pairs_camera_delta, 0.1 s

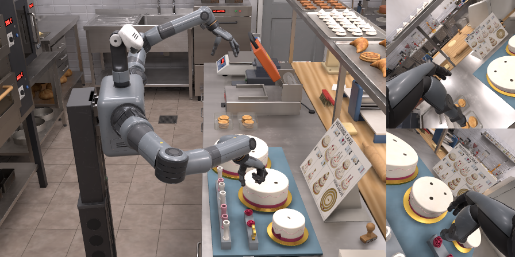R 227 206 1723, 1 89 45, 92 -18 34, 48, tips 17 14 124, 26 79 125, 6 80 125, -13 40 67. L 159 -378 2221, 1 90 44, -99 -6 14, 96, tips 17 13 122, 29 -106 123, 6 -107 125, -18 -107 121. Base. Camera 1138, -2 -89 -45

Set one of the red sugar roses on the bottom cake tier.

R: position x=-5 y=+50 z=-8 rotation rx=+0.0 ry=-1.8 rz=-0.9 thumb thumb_x=+0 thumb_y=+0 thumb_z=+0 index index_x=+0 index_y=+0 index_z=-1 middle middle_x=+0 middle_y=+0 middle_z=+0 ring ring_x=+0 ring_y=+0 ring_z=+0 | L: position x=+0 y=+0 z=+0 rotation rx=+0.1 ry=+0.0 rz=+0.0 | base forward=+0 left=+0 turn_left=+0.0
